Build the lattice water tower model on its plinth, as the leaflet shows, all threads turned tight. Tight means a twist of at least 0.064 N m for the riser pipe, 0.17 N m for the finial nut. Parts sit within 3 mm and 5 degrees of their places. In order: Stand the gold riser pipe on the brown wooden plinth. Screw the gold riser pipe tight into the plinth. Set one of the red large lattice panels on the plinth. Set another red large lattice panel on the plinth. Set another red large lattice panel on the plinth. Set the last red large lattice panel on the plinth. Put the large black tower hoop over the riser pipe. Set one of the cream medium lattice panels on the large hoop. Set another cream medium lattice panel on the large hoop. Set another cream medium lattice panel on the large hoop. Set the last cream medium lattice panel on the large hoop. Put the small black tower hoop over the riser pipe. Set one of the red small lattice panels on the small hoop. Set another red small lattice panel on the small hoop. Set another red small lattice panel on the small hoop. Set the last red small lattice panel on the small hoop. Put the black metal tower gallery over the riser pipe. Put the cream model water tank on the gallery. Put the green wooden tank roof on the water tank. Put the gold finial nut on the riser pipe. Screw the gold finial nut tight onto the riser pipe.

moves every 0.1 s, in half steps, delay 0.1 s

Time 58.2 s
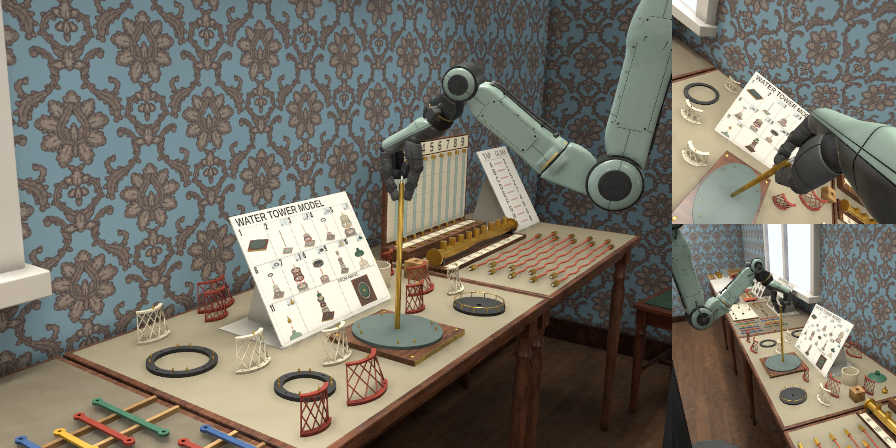C512 R536563620500600500420500560000t515543649i526566650m508552587r487549578e632550580

hold
Rt503498500i499502500
Rt502495500i499505500
Rt501496500
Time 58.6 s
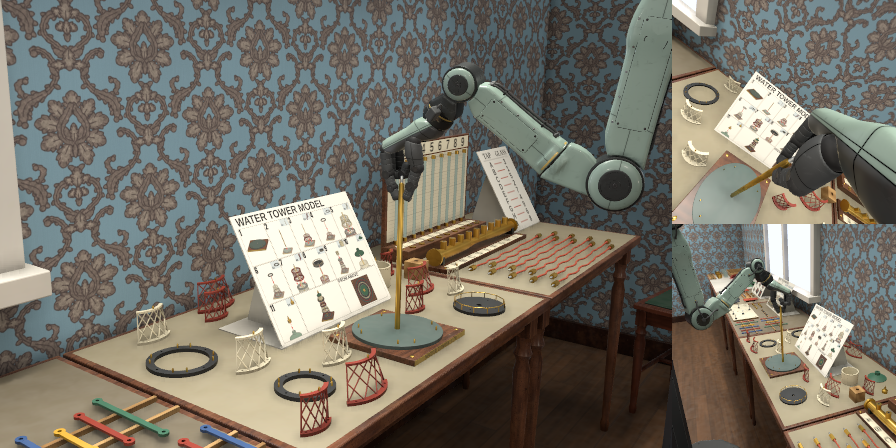C512 R536563620500600500420500560000t520541649i522567651m508552587r487549578e632550580

R500500500t495498500i505501500
Rt489503500i510497500
Rt487507500i512494500
Rt491508499i508493499
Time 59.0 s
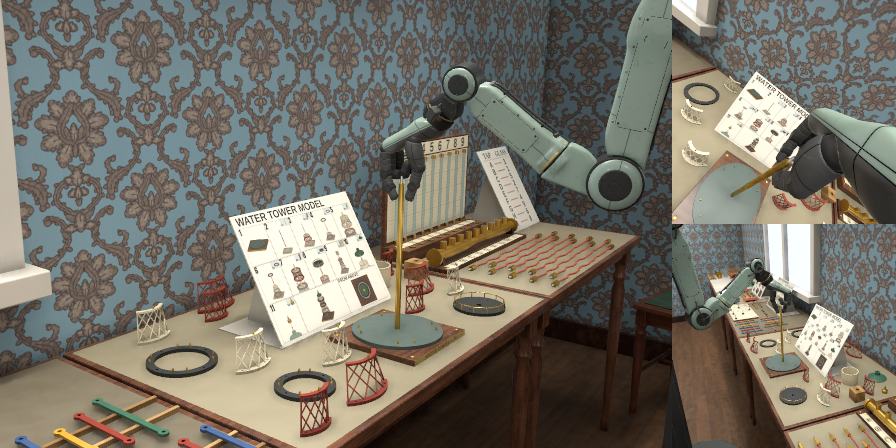C512 R536563620500600500420500560005t518537649i525571651m508552587r487549578e632550580

Rt499508499i502492498
Rt506509499i496490498
Rt510510499i494489497
Rt510505500i495493498
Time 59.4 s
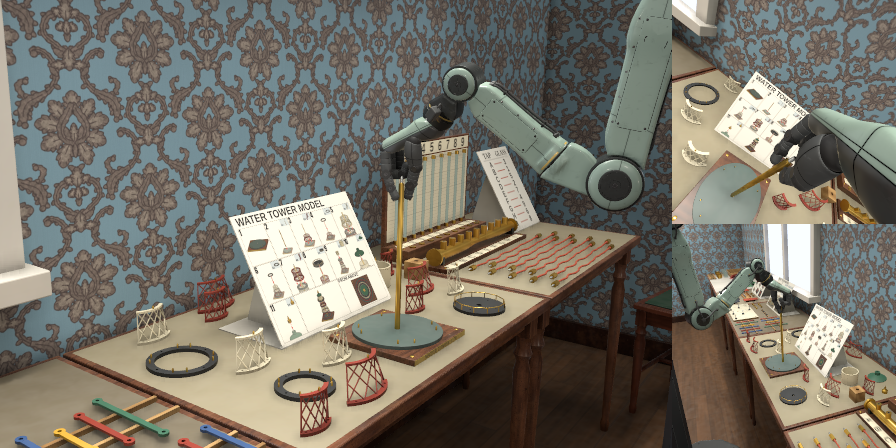C512 R536563620500600500420500560000t509547648i533561650m508552587r487549578e632550580

Ri496494497
Rt510505499i496494497
Rt510506498
Rt511507497i496493496
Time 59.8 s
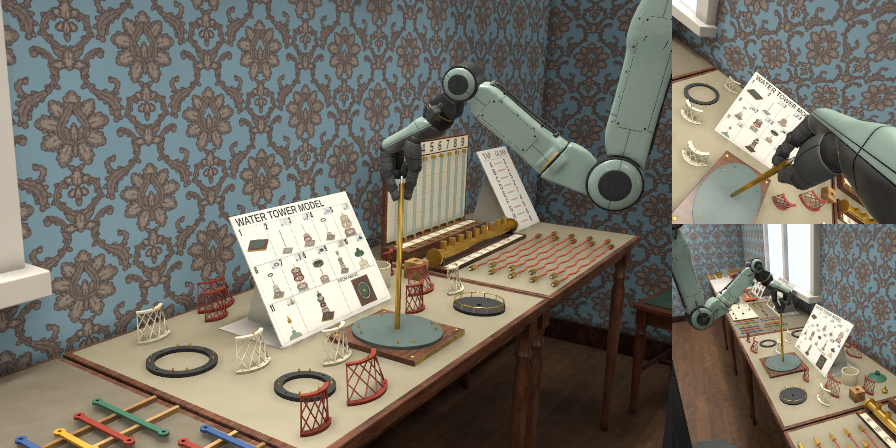C512 R536563620500600500420500560000t511546649i530563650m508552587r487549578e632550580

Rt511508497i495492496
Rt511509497
Rt510510497i497490496
Rt509511496
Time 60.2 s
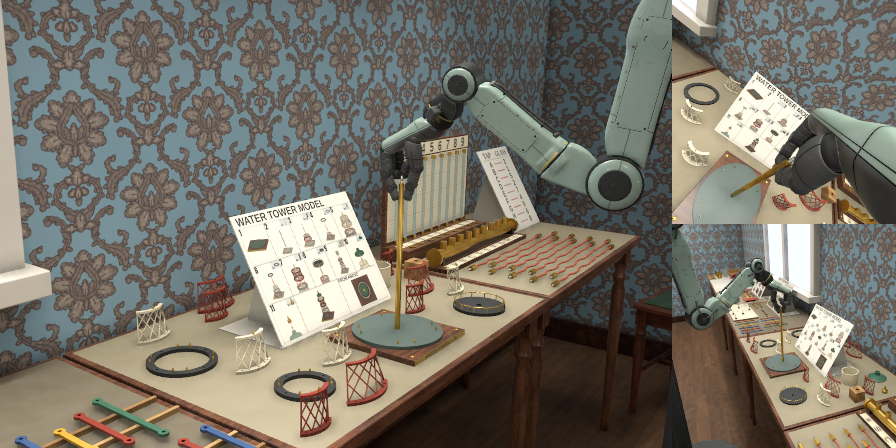C512 R536563620500600500420500560000t516542649i524566650m508552587r487549578e632550580

Rt504499500i499501500
Rt502496500i500503500
Rt501496500i500504500
Rt497497500i503502500
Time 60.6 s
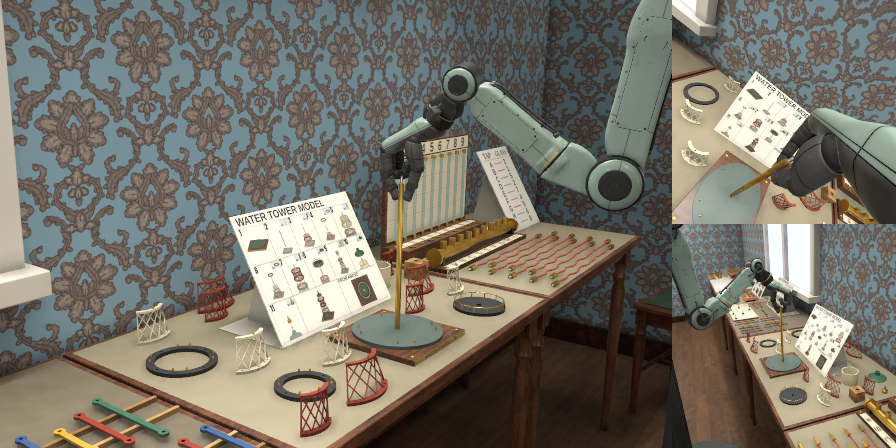C512 R536563620500600500420500560002t521540649i522569651m508552587r487549578e632550580

Rt491501500i508499500
R500500500t487505500i511495500
Rt488508500i510493500
Rt495508499i504493499
